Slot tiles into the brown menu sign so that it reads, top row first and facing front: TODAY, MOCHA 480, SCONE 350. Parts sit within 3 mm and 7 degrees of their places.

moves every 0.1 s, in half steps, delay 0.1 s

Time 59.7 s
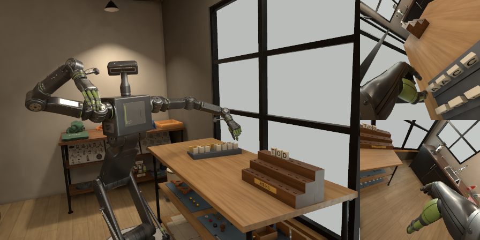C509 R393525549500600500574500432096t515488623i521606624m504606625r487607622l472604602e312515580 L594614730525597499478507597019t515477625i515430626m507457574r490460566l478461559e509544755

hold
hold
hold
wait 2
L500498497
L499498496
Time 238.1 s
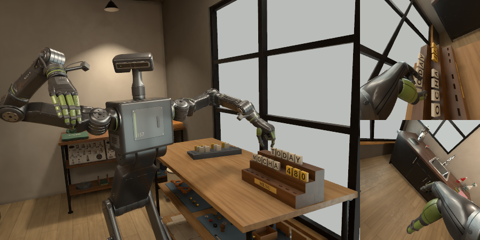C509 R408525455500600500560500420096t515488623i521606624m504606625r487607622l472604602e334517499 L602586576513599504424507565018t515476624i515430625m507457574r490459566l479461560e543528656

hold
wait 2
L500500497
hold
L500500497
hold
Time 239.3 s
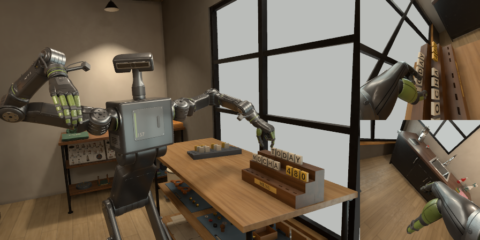C509 R409525455500600501561501420096t515488623i521606624m504606625r487607622l472604602e335517499 L602587578512599505423506564018t515476624i515430625m507457574r490459566l479461560e543528657

B466516548
B457520558
B452523565
B450523568
B451522568
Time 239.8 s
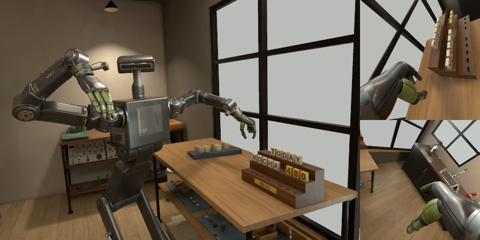C509 R428525476500600500576500435096t515488623i521606624m504606625r487607622l472604602e345517502 L591587636511599507412507546018t515476624i515430625m507457574r490459566l479461560e519528697

B454521563
B461518554
B470514542
B480509528
B491504512
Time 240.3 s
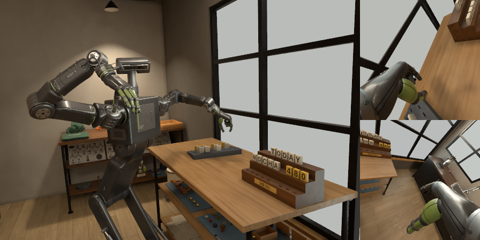C509 R442524498500600500588500452096t515488623i521606624m504606625r487607622l472604602e357517507 L569587689510599508404507527018t515476624i515430625m507457574r490459566l479461560e484528735

hold
hold
hold
hold
hold
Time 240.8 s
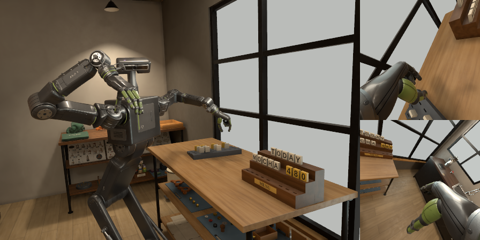C509 R444525498500600501588501453096t515488623i521606624m504606625r487607622l472604602e358516507 L569587689509599509404506526018t515476624i515430625m507457574r490459566l479461560e480528738

hold
hold
hold
L494500505498516501500
L482500516497534502500
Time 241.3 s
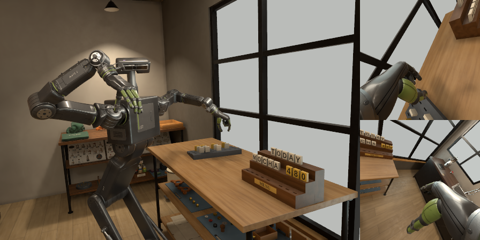C509 R443525499500600500588500453096t515488623i521606624m504606625r487607622l472604602e358517507 L568587690509599509404506528018t515476624i515430625m507457574r490459566l479461560e480528738

L462498533496540501500
L450498547496542501500e434486509
L440504557494544502500e431520512
L433514560495544504500e431544512
L428524564495548504500e436550508
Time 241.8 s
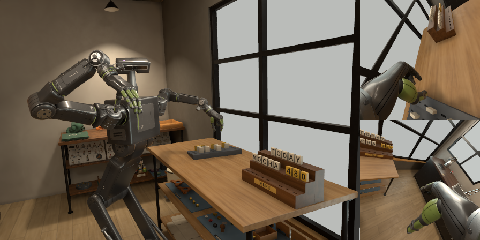C509 R443525499500600500588500453096t515488623i521606624m504606625r487607622l472604602e358517507 L555588702509600502422506562018t515476624i515430625m507457574r490459566l479461560e466526741

L422536569495554504500
L418550571496554505500
L417562572496552505500
L425574566498548507500
L438586554498540507500
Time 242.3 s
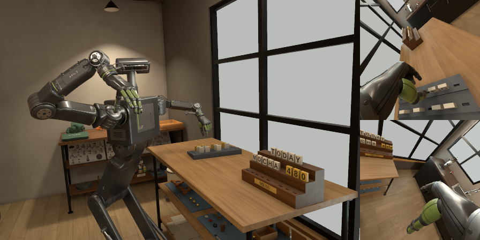C509 R443525499500600500588500453096t515488623i521606624m504606625r487607622l472604602e358517507 L534601721506600494459508591018t515476624i515430625m507457574r490459566l479461560e452538742

L456582538499530506500
L476558521501518504500
L489530508501508502500
L497510502
hold
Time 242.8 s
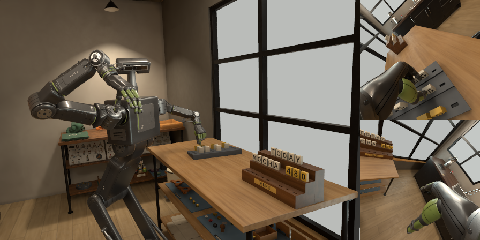C509 R443525499500600500588500453096t515488623i521606624m504606625r487607622l472604602e358517507 L525617729502600493477508597018t515476624i515430625m507457574r490459566l479461560e455544742

hold
hold
hold
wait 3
L502514499503500500500t500495500i500505500
L503528500
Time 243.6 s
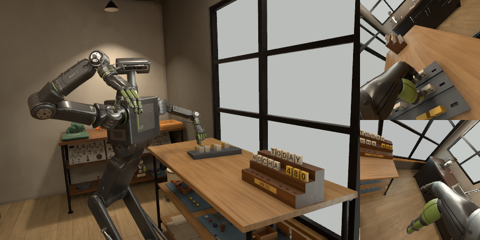C509 R443525499500600500588500453096t515488623i521606624m504606625r487607622l472604602e358517507 L525618729502600493477507597018t515476624i515430625m507457574r490459566l479461560e455544742

L504530502i500506500
L503526500501500502500t500496500i500506500
L502518499i500506500
Lt500496500i501506500
L499500498t500496500i501506500
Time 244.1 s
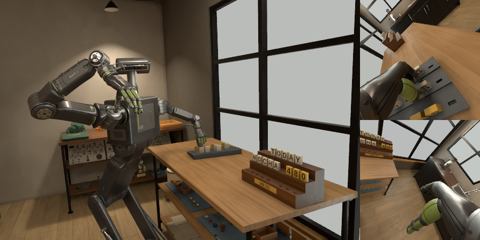C509 R443525499500600500588500453096t515488623i521606624m504606625r487607622l472604602e358517507 L525625730501600494477506597007t515470624i515439626m507457574r490459566l479461560e458547742

L499500498t500496500i501506500
Lt500496500i500506500
Lt501497499i501505498
Lt501492497i502510496m500500498r500500498l500500498
Lt502487495i503514493m500500497r500500497l500500497
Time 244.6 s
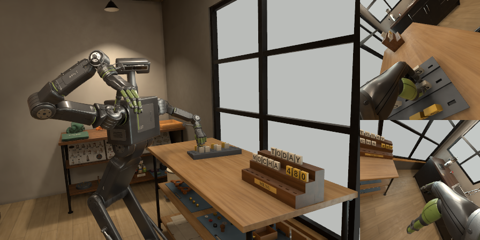C509 R443525499500600500588500453096t515488623i521606624m504606625r487607622l472604602e358517507 L525625730501600495477506597002t515467625i516444626m507457574r490459566l479461560e458547742

L502496499t501485495m500500497
L502482499i502514495m500500497r500500497l501500497
L500464497t501486496m500500497r500500497
L504442492500492500500m500500497l501499498
L509430488500484500500m500500497r500500497l500499498
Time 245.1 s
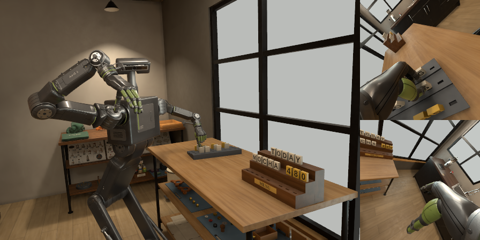C509 R443525499500600500588500453096t515488623i521606624m504606625r487607622l472604602e358517507 L525619729501600495476505597001t514466624i517444626m507456569r490460561l479461555e457545742

L515444476500478500500
L524464465500474500500t502486496m500500497r500499497l500500498
L536474448500472500500
L546478431500468500500t503486496m500500497l500499498
L557478410500464500500
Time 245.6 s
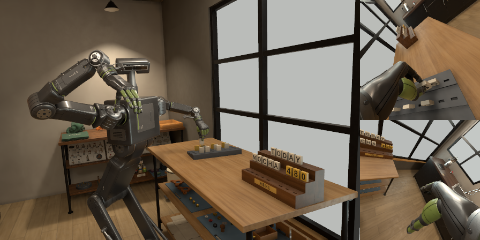C509 R443525499500600500588500453096t515488623i521606624m504606625r487607622l472604602e358517507 L532607720502600495454505589001t514466624i517444626m507456565r490459557l479460552e451540742

L564480395500464500500m500499498r499499499
L562484393500466500500
L557486400500470500500
L552488403499472498500
L548492407499472498500e576480488
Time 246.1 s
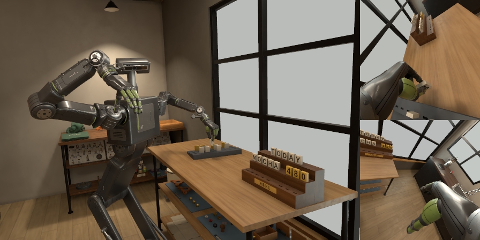C509 R443525499500600500588500453096t515488623i521606624m504606625r487607622l472604602e358517507 L547603692503600496429505570001t515466624i516444626m507455563r490458556l478459551e464531741

L543494408500474500500e572502489
L542492409500476500500e573528488
L544494402500472500500e583546480
L552490389500466497500
L552494376500462497500
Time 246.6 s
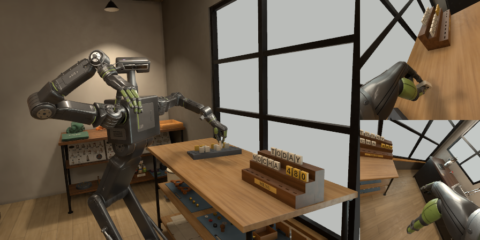C509 R443525499500600500588500453096t515488623i521606624m504606625r487607622l472604602e358516507 L559602665504600497414505550001t515466624i516444626m507455563r490458556l478459551e486533737

L557490360500460497500
L556494348502458499500
L552496346502456499500
L544498352500456500500
L534500369500458500500e581528342
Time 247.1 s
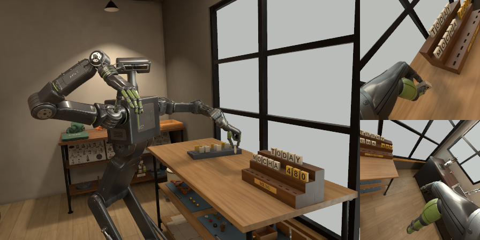C509 R444525498500600500588500453096t515488623i521606624m504606625r487607622l472604602e358517507 L574600625506600498401506514001t515466624i516444626m507455563r490458556l478459551e522548709

L528502387502460499500e555518354
L520502410500464497500e534514372
L513504430500466497500e520504393
L510508453502468499500e511498414
L507512470500472500500
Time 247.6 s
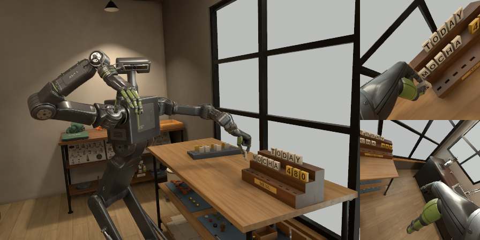C509 R443525498500600500588500453096t515488623i521606624m504606625r487607622l472604602e358517507 L580601598506600500403506478001t515466624i516444626m507455563r490458556l478459551e536553671

L502532483499476498500
L500548493499480498500
L502544499500486500500
L500530503
L500514503
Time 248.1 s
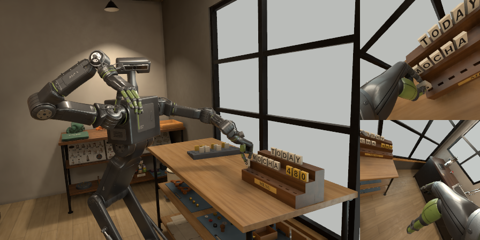C509 R444525498500600500588501453096t515488623i521606624m504606625r487607622l472604602e358517507 L581611595506600502408506460001t515466624i516444626m507455563r490458556l478459551e536557659

hold
hold
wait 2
L498498504
L496496505
hold
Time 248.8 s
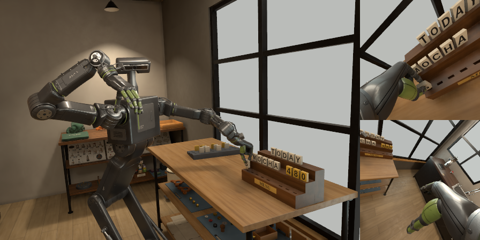C509 R444525498500600500588501453096t515488623i521606624m504606625r487607622l472604602e358517507 L581612595506600502408506460001t515466624i516444626m507455563r490458556l478459551e536558659

L498498504
hold
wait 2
L501502504497498500500
L502506506494498502500
L502508506492498503500
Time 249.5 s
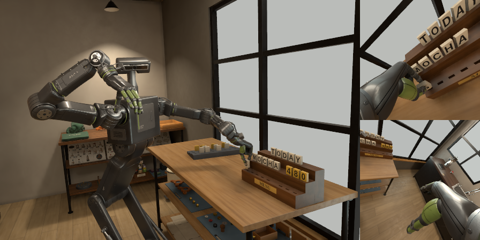C509 R444525498500600501588501453096t515488623i521606624m504606625r487607622l472604602e358517507 L581612595506600501409506460001t515466624i516444626m507455563r490458556l478459551e536559660

L499508506
L499510506
L500510503
L500510503
L498510501
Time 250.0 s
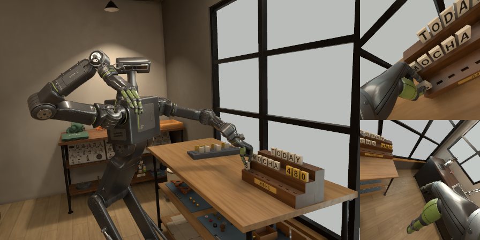C509 R444525498500600500588501453096t515488623i521606624m504606625r487607622l472604602e358517507 L581615596505600498409503459001t515466624i516444626m507455563r490458556l478459551e535560661

L500508503
hold
hold
Lt502492498i501509497
L500500503501502502500t500499500i500502500
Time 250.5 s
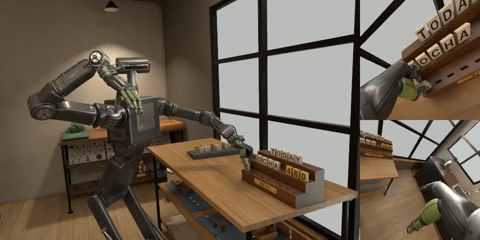C509 R443525498500600501588500453096t515488623i521606624m504606625r487607622l472604602e358517507 L581617596505600498409503459001t515466624i516444626m507455563r490458556l478459551e535561661

Lt500502500i500498500
Lt500503500i500496500
Lt500504499i500496499
Lt500503500
Lt500499500i499496500m500500502r500501504l500501502
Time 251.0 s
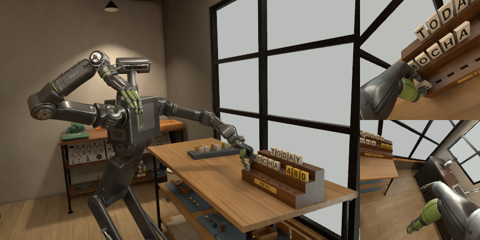C509 R444525498500600500588501453096t515488623i521606624m504606625r487607622l472604602e358517507 L581617596504600498409503460007t515470624i516440626m507455563r490458556l478459551e535561661

L498496501499500498500t500504500i499492500m500501507l500502505
L498486501t500506500i499491500m500500505r501503504
L498474504m500500503r500501505e505484504
L498460507500504500500i500495500m500500502l501500502e507476512
L497454510500514500500i500498500r500499503e505478524
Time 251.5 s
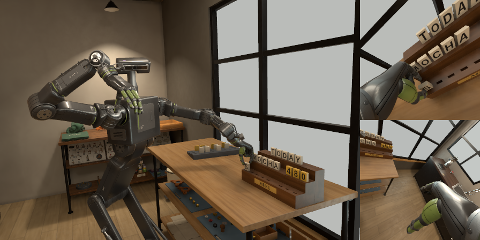C509 R444525498500600501588501453096t515488623i521606624m504606625r487607622l472604602e358517507 L581614596505600498408504460018t515476624i515431625m507456569r490461563l478461556e535560661

L497464520500522500500m499500502r500500502l501500502e503480540
L496482535500530500500m499500504r500500502
L492490556500536500500m500501503l500500502
L489490576500540500500m500500502
L484492599500544500500m500500501
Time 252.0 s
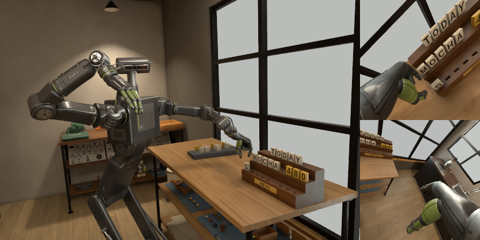C509 R444525498500600501588501453096t515488623i521606624m504606625r487607622l472604602e358517507 L579607605505600497401504486019t515477624i515429625m506457573r490460566l479461559e535555676

L480494620500546500500
L476496638500548500500m500500501
L473498650500550500500
L473500650500550500500
L475500644500548500500
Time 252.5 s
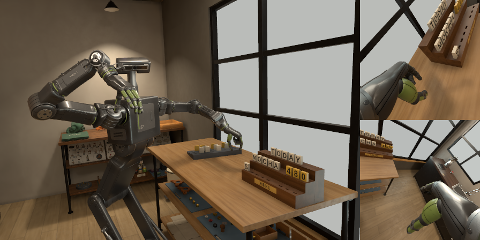C509 R444525498500600500588500453096t515488623i521606624m504606625r487607622l472604602e358517507 L574606641505600497405505531019t515477624i515429625m506457574r490460566l478461560e518547715

L479500626498540501500
L484500605498534501500
L486502595500532500500
L487504592502530499500e449482526
L487502592500530500500e456494521
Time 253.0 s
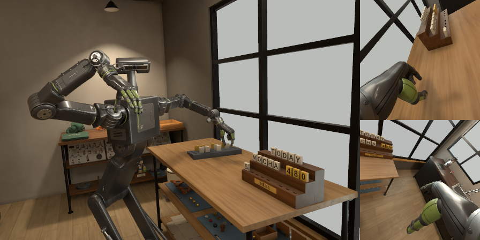C509 R443525498500600500588500453096t515488623i521606624m504606625r487607622l472604602e358517507 L569607673504600495422506562019t515477624i515429625m506457574r490460566l478461560e494536734

L487502592500530500500e462502516
L484504592499530498500e468512514
L482506603499536498500e476516511
Re500500500 L480508617500542500500e488522504
L481510612499542498500
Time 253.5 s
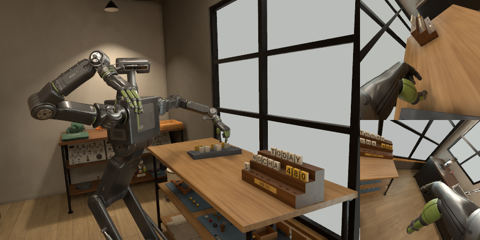C509 R443525499500600500588500453096t515488623i521606624m504606625r487607622l472604602e358517507 L565608701503600494445506583019t515477624i515429625m506457574r490460566l478461560e483538738

L484512592499540498500
L489514568502536499500
L495514546502530499500
L497520530503520500500
L498526517503510500500
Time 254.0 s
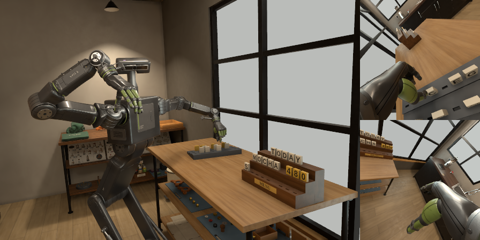C509 R443525499500600500588500453096t515488623i521606624m504606625r487607622l472604602e358517507 L562612722503600492474508596019t515477624i515429625m506457574r490460566l478461560e489541736

L498518507
L498506501500502500500
hold
hold
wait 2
L500498497
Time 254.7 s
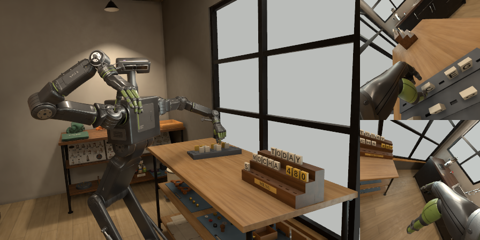C509 R443525499500600500588500453096t515488623i521606624m504606625r487607622l472604602e358517507 L561616723502600493477507597019t515477624i515429625m506457574r490460566l478461560e493541734

L499498496
L499498496
hold
hold
L499510496t500495500i500505500
L499522496503500500500
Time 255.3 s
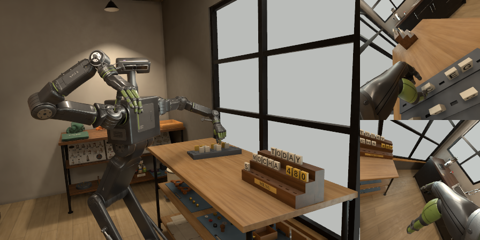C509 R443525499500600500588500453096t515488623i521606624m504606625r487607622l472604602e358517507 L561616723502600493477507597019t515477624i515429625m506457574r490460566l478461560e492541734

L500526497i500505500
L499524498t500496500i500505500
L500516500t500496500i500505500
L500510500t500496500i500505500
Lt500496500i500506500
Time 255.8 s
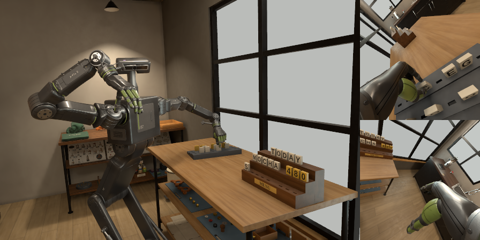C509 R443525499500600500588500453096t515488623i521606624m504606625r487607622l472604602e358517507 L561622722502600494477506597008t515470624i516437626m506457574r490460566l478461560e495541733

L499500498t500496500i501506500
Lt500496500i501506500
L499500498t499500500i500502500
Lt500495498i500506497m500500499r500500499l500500499
Lt501489496i502511495m500500497r500500497l501500497
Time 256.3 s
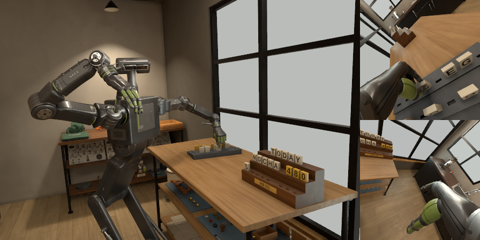C509 R443525499500600500588500453096t515488623i521606624m504606625r487607622l472604602e358517507 L561623722502600494477506597002t515467625i516442626m506457574r490460566l478461560e496541733

Lt502485495i503514494
Li502513495m500500497r500500497l501499497
L500494497m500500497r500500497l501499498
L500480497m500500497l501500498
L500462497500498500500m500500497r500500497l500500498
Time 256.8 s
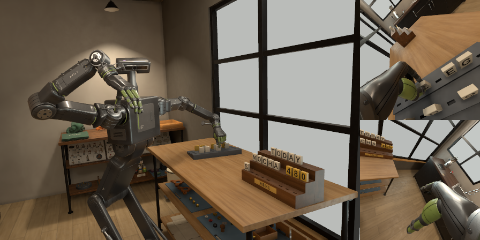C509 R443525499500600500588500453096t515488623i521606624m504606625r487607622l472604602e358517507 L561623722502600494477506597000t515466624i516444625m506456570r490460562l479460556e496541733

L500442493500492500500
L500430487500484500500m500500497r500499497l500500498
L504444475498478501500
L506466461498474501500m500500497r500499498l500499498
L510478443500470500500
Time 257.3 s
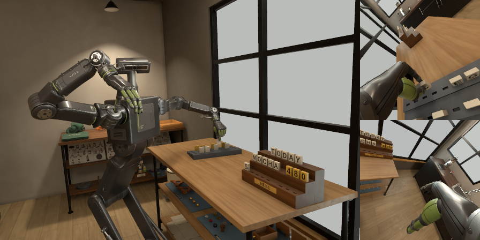C509 R443525499500600500588500453096t515488623i521606624m504606625r487607622l472604602e358517507 L562609719502600494467506594001t515466624i516444625m506456566r490460558l479460553e486540737

L515480424500468500500m500499498r500499499
L518480401500466500500e489494506
L519482386500464500500e502494499
L521484384500464500500i502512496m500500499r499499499l500499499
L522488389498468501500
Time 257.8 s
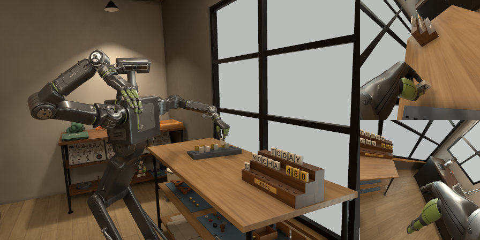C509 R443525499500600500588500453096t515488623i521606624m504606625r487607622l472604602e358517507 L566604697504600496440506579001t515466624i516444625m506455564r490459557l478459552e482538738

L520490390498470501500
L518492391500470500500
L518494391500470500500
L522494386500468500500
L525492374500462500500
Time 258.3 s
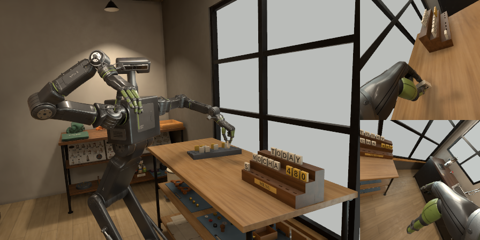C509 R443525498500600500588500453096t515488623i521606624m504606625r487607622l472604602e358517507 L571602666504600496420506559001t515465624i516444625m507455563r490458556l478458551e496538733

L527492360499458498500
L530494350500458497500
L530494347502456499500
L527496350502456499500
L526496358500458497500
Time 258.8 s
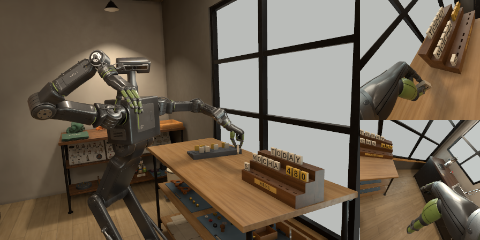C509 R444525498500600500588500453096t515488623i521606624m504606625r487607622l472604602e358517507 L578601627505600498403506525001t515465624i516443625m507455563r490458556l478458551e524547707

L522498373500460497500
L518500394499460498500
L514502415500462500500e516504375
L511504434500466500500
L508506457500470497500
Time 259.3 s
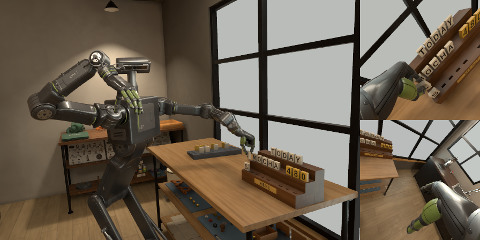C509 R444525498500600500588501453096t515488623i521606624m504606625r487607622l472604602e358517507 L584601593506600499401506487001t515465624i516443625m507455563r490458556l478458551e537552666

L505512474500472497500
L504532485500474500500
L501548492500480500500
L502544499499488498500
L500530503499494498500t503487496r500499500
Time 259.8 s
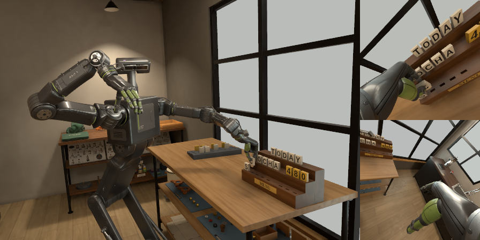C509 R443525498500600500588501453096t515488623i521606624m504606625r487607622l472604602e358517507 L585608585506600501407506463001t515465624i516443625m507455563r490458556l478458551e535556649

L498514504
hold
hold
hold
hold
